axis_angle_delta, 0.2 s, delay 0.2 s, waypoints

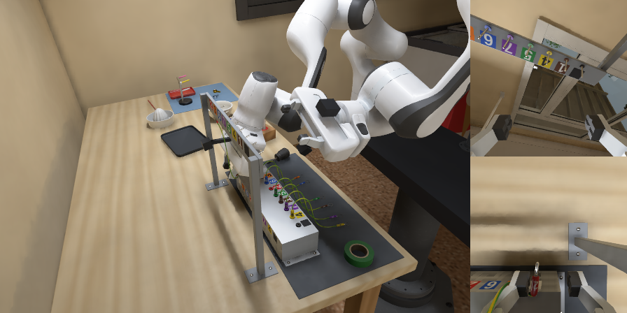R 748 20 83, 44 4 -90, 10 -100 0, 40. L 622 198 288, 97 13 20, -5 92 -38, 80. Camera 859 749 586, -15 -83 -53, -97 23 -9

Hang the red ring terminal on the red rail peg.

right position: -0.4 0.1 3.0; rotation: 0.08 -1.00 0.00 10.9
left position: -0.1 0.1 0.0; rotation: -0.96 -0.01 0.29 0.2
